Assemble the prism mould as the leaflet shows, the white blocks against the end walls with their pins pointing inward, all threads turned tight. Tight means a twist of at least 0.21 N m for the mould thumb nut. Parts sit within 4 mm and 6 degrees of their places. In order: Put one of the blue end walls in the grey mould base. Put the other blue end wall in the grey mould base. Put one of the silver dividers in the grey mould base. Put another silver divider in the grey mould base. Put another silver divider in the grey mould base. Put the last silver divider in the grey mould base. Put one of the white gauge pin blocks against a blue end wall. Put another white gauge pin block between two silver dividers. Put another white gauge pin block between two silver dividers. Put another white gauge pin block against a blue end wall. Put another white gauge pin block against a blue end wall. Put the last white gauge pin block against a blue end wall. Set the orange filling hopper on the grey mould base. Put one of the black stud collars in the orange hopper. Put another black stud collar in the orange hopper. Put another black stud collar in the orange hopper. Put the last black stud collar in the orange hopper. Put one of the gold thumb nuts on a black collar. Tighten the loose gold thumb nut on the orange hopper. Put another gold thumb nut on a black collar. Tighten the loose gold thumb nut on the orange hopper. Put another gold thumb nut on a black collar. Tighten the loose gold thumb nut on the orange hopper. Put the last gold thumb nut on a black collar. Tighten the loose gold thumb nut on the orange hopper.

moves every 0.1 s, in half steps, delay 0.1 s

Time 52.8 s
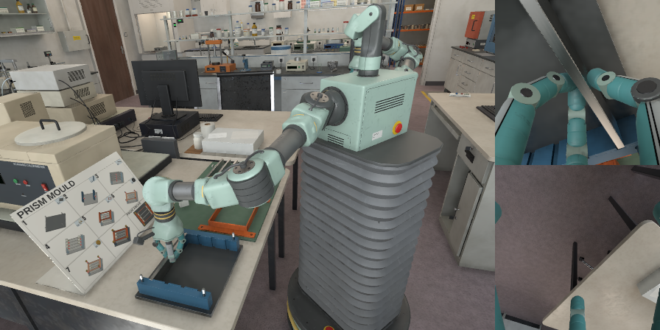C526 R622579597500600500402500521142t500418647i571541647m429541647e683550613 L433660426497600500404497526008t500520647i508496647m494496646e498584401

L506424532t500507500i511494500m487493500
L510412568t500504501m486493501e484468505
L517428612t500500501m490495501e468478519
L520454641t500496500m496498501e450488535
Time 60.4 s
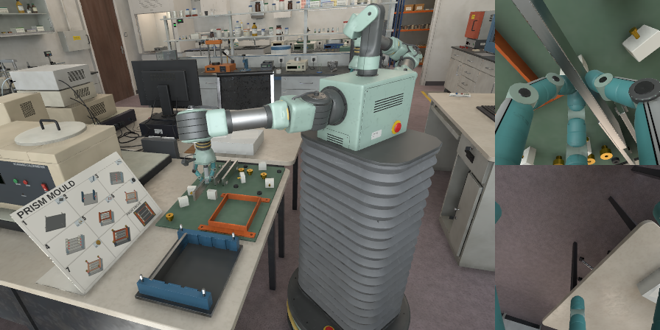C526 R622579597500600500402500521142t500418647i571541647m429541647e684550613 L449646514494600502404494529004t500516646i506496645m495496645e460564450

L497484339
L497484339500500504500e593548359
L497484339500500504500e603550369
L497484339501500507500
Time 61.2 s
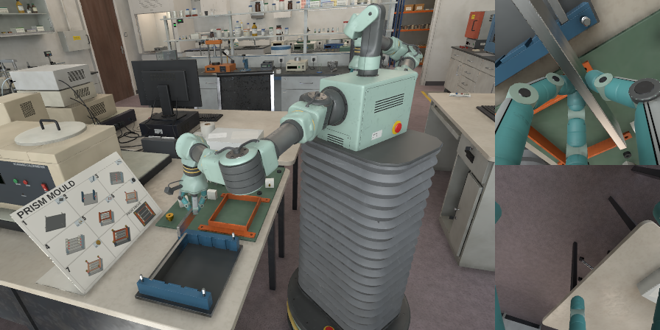C526 R622579597500600500402500521142t500418647i571541647m429541647e684550613 L447642457489599504405488528004t500516646i506496645m495496645e494576402

L498494351
L498502364500500504500
L497514379500500504500e566508471
L498522407502500505500e547518484
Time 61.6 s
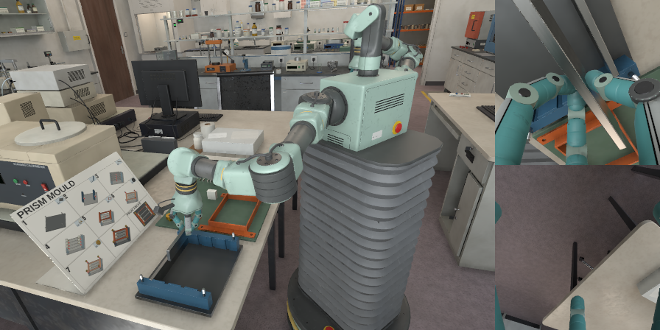C526 R622579597500600500402500521142t500418647i571541647m429541647e684550613 L446643432487599504405486529004t500516646i506496645m495496645e511576392

L500530439
L502524470
hold
L504500497
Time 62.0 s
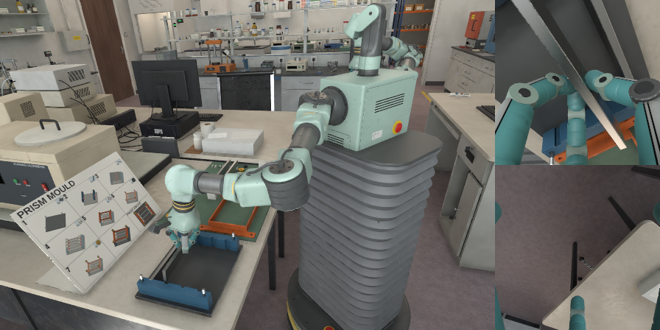C526 R622579597500600500402500521142t500418647i571541647m429541647e684550613 L446649421485599505406485529004t500516646i506496645m495496645e518579390

hold
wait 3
L502492501
L503490504
hold
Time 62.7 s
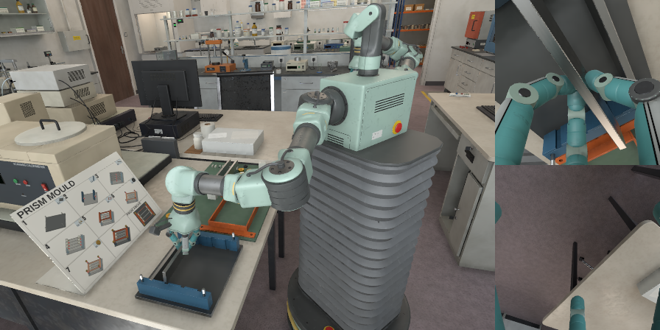C526 R622579597500600500402500521142t500418647i571541647m429541647e684550613 L446649421485599505406484529004t500516646i506496645m495496645e518579390

hold
hold
L504502500499500506500
L506510501499500511500
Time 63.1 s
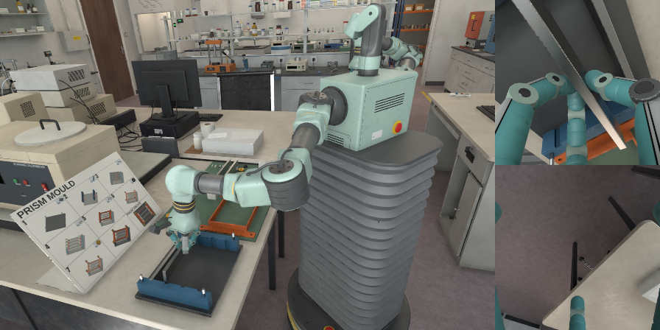C526 R622579597500600500402500521142t500418647i571541647m429541647e684550613 L446649422485599505406484529004t500516646i506496645m495496645e518579390

L506512501499500511500
hold
L508498497
L508496497499500497500
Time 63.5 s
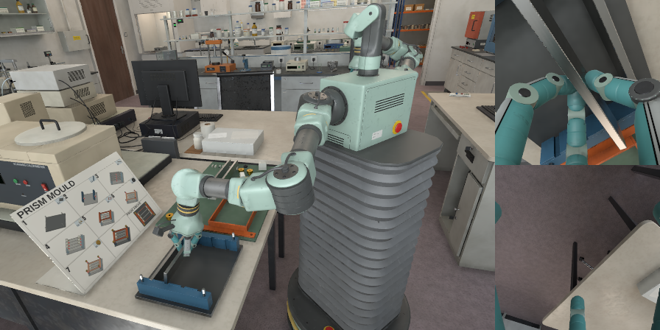C526 R622579597500600500402500521142t500418647i571541647m429541647e684550613 L446651422480598504406480529004t500516646i506496645m495496645e520582389

L505496498497500489500
L497496501494500481500
L495496502493500478500
L494498504495500479500
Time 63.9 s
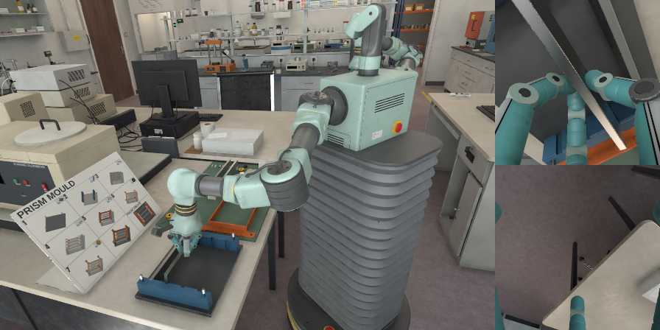C526 R622579597500600500402500521142t500418647i571541647m429541647e684550613 L446652422487599502405487529004t500516646i506496645m495496645e517580390

L496500503496500487500
L499502502
L503500499
hold
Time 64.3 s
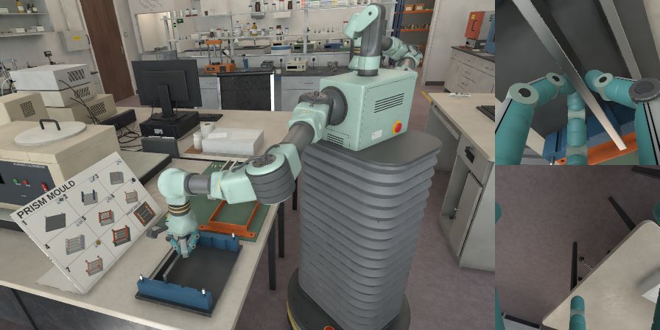C526 R622579597500600500402500521142t500418647i571541647m429541647e684550613 L445653422496600500405496530004t500516646i506496645m495496645e510577393

hold
hold
L502512501
L502530501e497526505
L502536501e495526506
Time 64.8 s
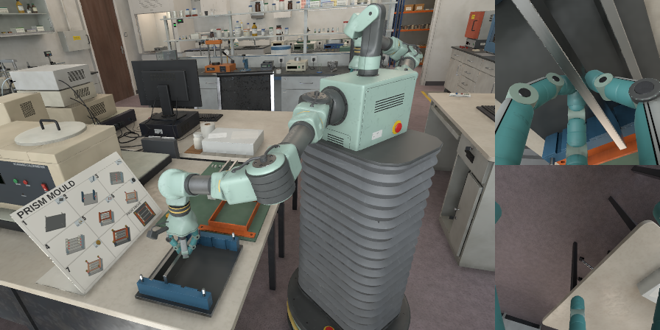C526 R622579597500600500402500521142t500418647i571541647m429541647e684550613 L445654422495600500405496530004t500516646i506496645m495496645e510577393

L502528501e497524505
L503514499e496508503
hold
hold
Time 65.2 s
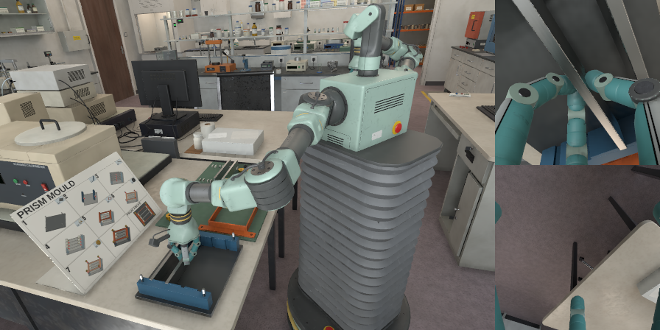C526 R622579597500600500402500521142t500418647i571541647m429541647e684550613 L445661422495600500405496530004t500516646i506496645m495496645e509582394

hold
hold
L503498499t500486493i484510489m516510488
L503500499t500495498i494503497m506504497
L503498499t500501500i501500500m499500500
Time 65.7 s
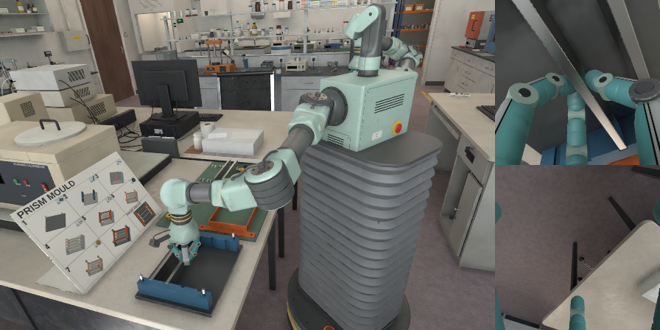C526 R622579597500600500402500521142t500418647i571541647m429541647e683550613 L445661422495600500405496530004t500516646i506496645m495496645e509581394

L503494499t500502500i502499500m498499500
L503476499t500503500i503498500m497498500
L504454506t500503499i503498499m497498499
L508444542t500506499i509495500m489494500
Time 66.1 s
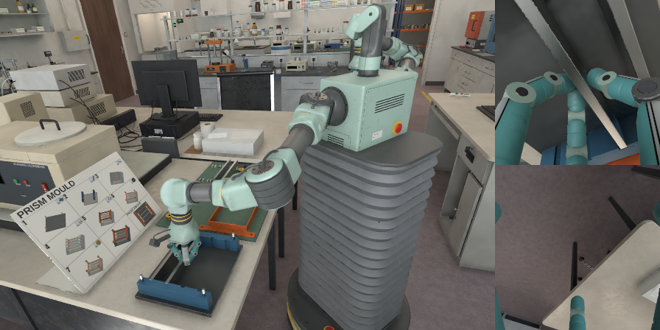C526 R622579597500600500402500521142t500418647i571541647m429541647e683550613 L445660422495600500405495530010t500520647i508495645m493495646e509581394

L513450585501500498500t500504500i509496501e474486511
L515466629t500500501i508496502m491496501e447498529
L517480650e432504540
L518490658499500497500t500498500e417500552
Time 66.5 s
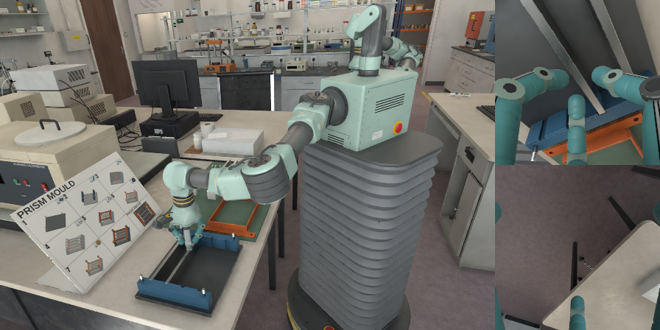C526 R622579597500600500402500521142t500418647i571541647m429541647e683550613 L447652434495600500405496530026t500524646i516490646m483489646e506578395

L519494660e409500563
L522496659i501500500e402496578
L520496659501498498500e394474592
L520494659e390454610
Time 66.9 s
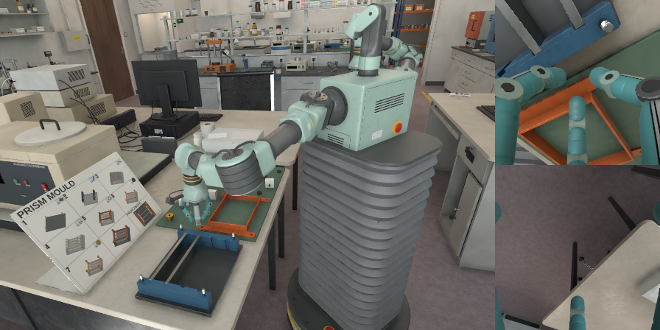C526 R622579597500600500402500521142t500418647i571541647m429541647e683550613 L449651462496600499405497530027t500522646i518489646m482489646e490578406

L522496659
L521498661501500498500
L522498659502500496500
L520496659
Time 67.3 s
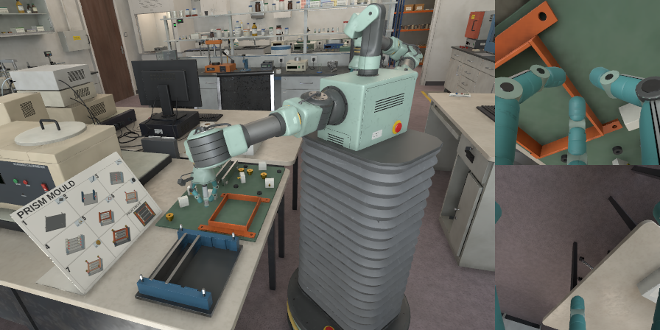C526 R622579597500600500402500521142t500418647i571541647m429541647e684550613 L452651491497600499404497529027t500522646i519489646m481489646e471569427

L522496659
L521496661
L521498661501500498500
L519496660
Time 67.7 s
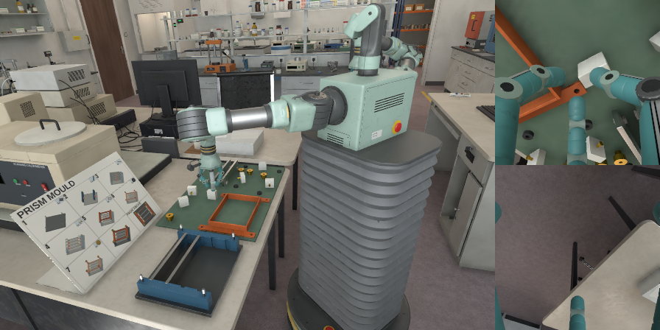C526 R622579597500600500402500521142t500418647i571541647m429541647e684550613 L455651519498600499404499529027t500522646i519489646m481489646e459563455

L519496656
L519496651
L518498644503500499500
L517500633
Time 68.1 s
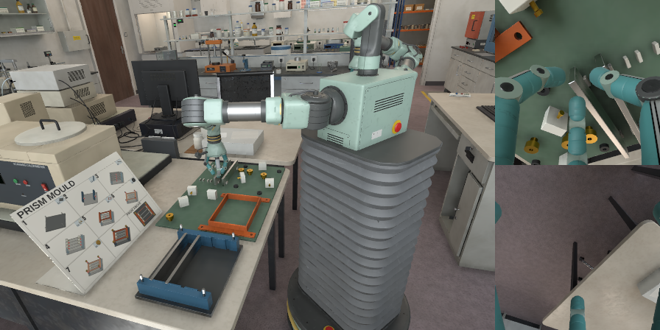C526 R622579597500600500402500521142t500418647i571541647m429541647e684550613 L458651547499600499404500529027t500522646i519489646m481489646e457563483

L515502616501498498500
L512504587
L508504558
L505502530
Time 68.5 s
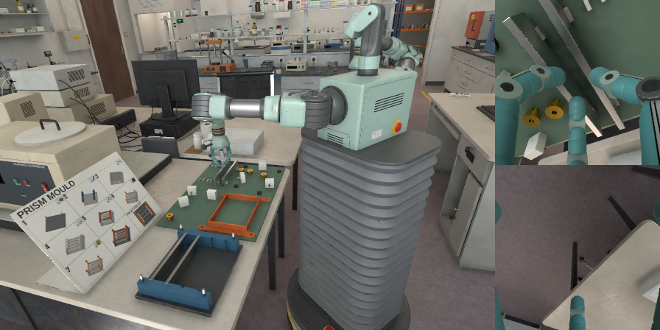C526 R623579597500600500402500521142t500418647i571541647m429541647e684550613 L461651568500600499404501528027t500522646i519489646m481489646e461565503

hold
L500498500
hold
hold
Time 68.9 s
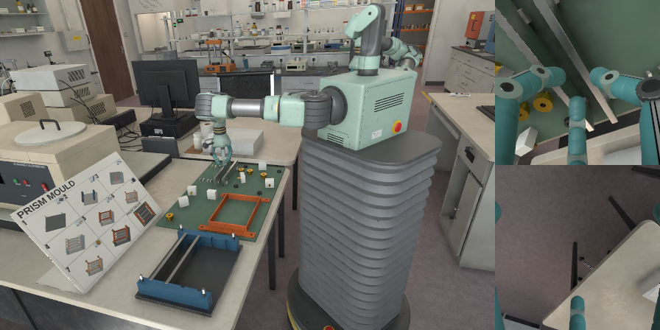C526 R623579597500600500402500521142t500418647i571541647m429541647e684550613 L461652572500600499404500528027t500522646i519489646m481489646e463566507

hold
hold
L500498496
hold
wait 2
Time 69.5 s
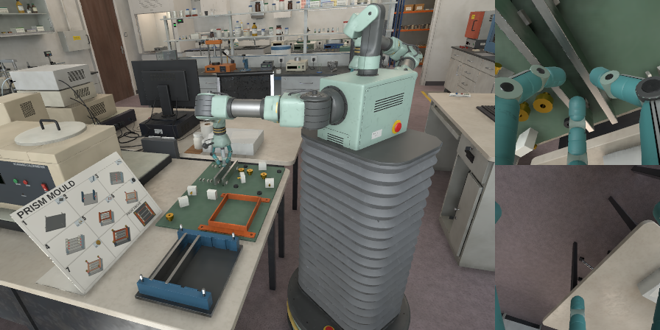C526 R623579597500600500402500521142t500418647i571541647m429541647e684550613 L461652572500600500404500528027t500522646i519489646m481489646e463566507

L499518497
L499538497
L499550497
L501546498
L503528499
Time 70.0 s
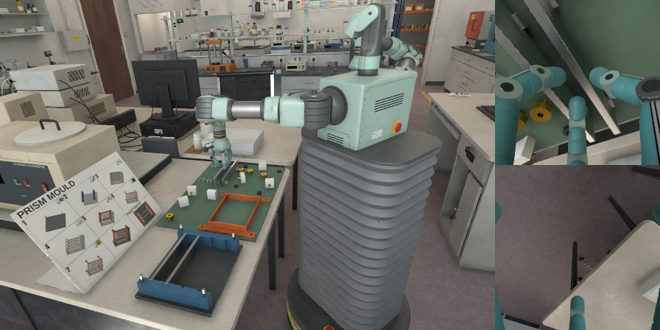C526 R623579597500600500402500521142t500418647i571541647m429541647e684550613 L461658572500600499404500528027t500522646i519489646m481489646e463570508

hold
L501500498
hold
hold
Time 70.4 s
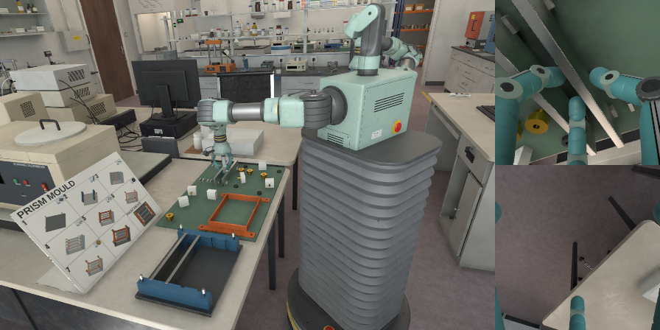C526 R623579597500600500402500521142t500418647i571541647m429541647e684550613 L461661572500600500404500528027t500522646i519489646m481489646e464572508

Lt500495500i496502500m503502500
hold
Li496502500m504502500
Lt500495500i496502500m504502500
Lt500495500i496502500m504502500
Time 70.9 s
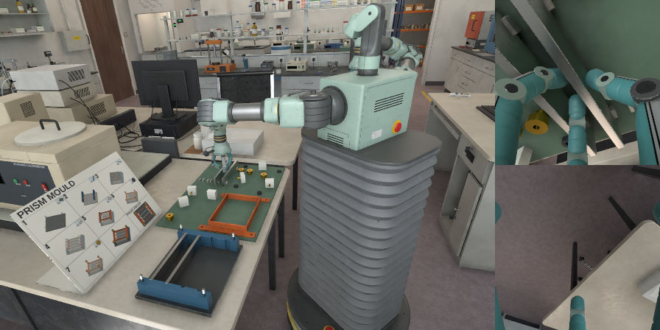C526 R623579597500600500402500521142t500418647i571541647m429541647e684550613 L461662572500600500404500528020t500518646i516491646m484491646e463572508

Lt500501500i496502500m504502500
Lt500502500i498501500m504503500
Li501500500m504503500
Lm504503500
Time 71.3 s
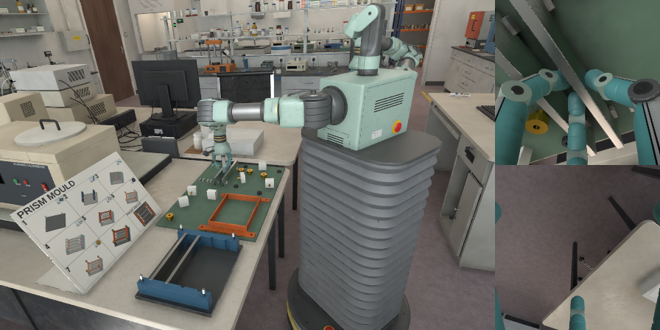C526 R623579597500600500402500521142t500418647i571541647m429541647e684550613 L461661572500600500404500528014t500517647i512492647m488492647e463572508

Lm505503500
Lm505504500
Lm505504499
Lt500495498i494503497m506505496
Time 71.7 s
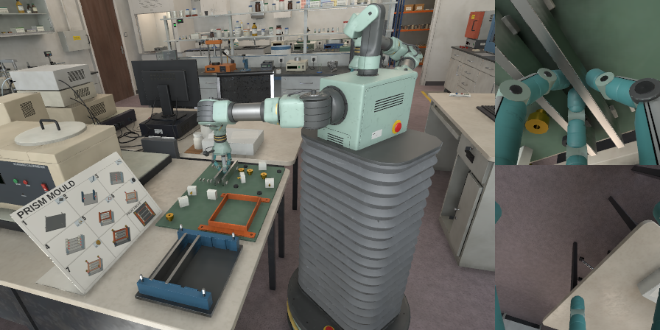C526 R623579597500600500402500521142t500418647i571541647m429541647e684550613 L461661572500600499404500528013t500518647i513492647m492494648e464572508

Lt500487495i485509492m514509490
Lt500481490i478513486m521514483
Lt500480489i481512486m520515482
L502490496i481512486m520515483
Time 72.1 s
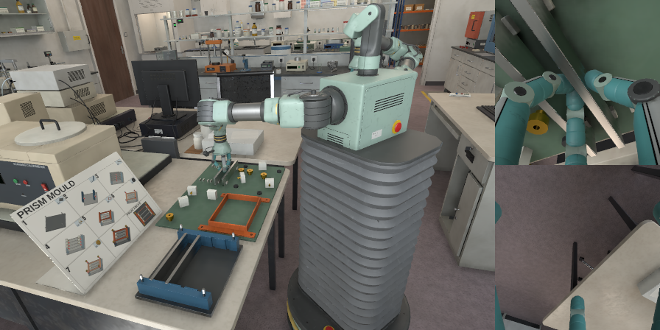C526 R623579597500600500402500521142t500418647i571541647m429541647e684550613 L461662572500600499404500528005t500516646i507495644m496495646e464572508

L502480496m520514483
L501464489
L499446475
L499436441501502498500
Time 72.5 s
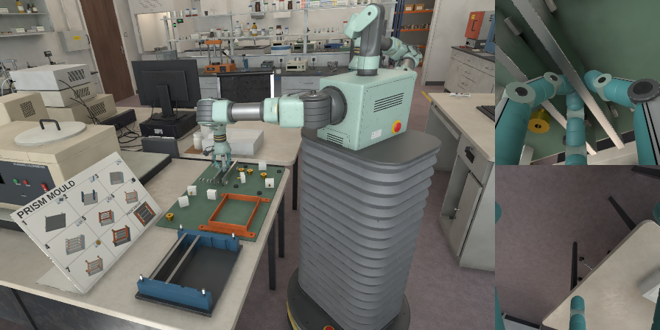C526 R622579598500600500402500521142t500418647i571541647m429541647e684550613 L461660572500600499404500528004t500516646i507495644m496495645e463571508

L497434400
L497446366500500496500
L495460347498500495500
L495476340i482511487
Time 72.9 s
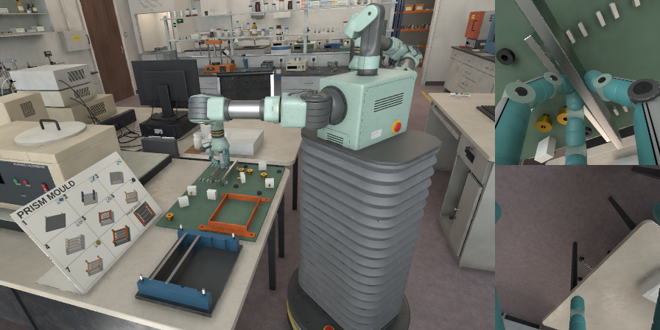C526 R623579597500600500402500521142t500418647i571541647m429541647e684550613 L460650558501600500404501529004t500515646i507495644m496495645e459564492

L495482340498500495500
L495486338498500495500e511494351
L497486339498500495500e522502352
L496486341497500496500
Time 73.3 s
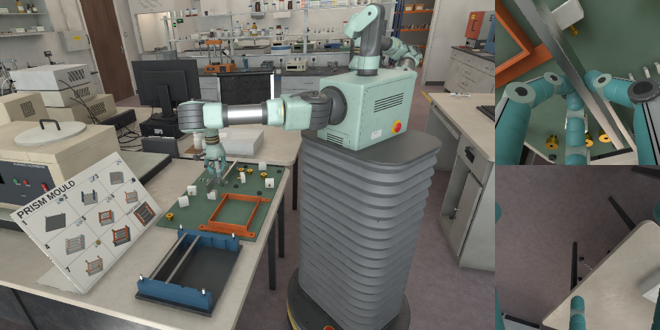C526 R622579597500600500402500521142t500418647i571541647m429541647e684550613 L459648529505600499404505529004t500515646i507495644m496495645e458563464

L496486341497500496500
L496488341497500496500
L496488341498502495500
L498488342
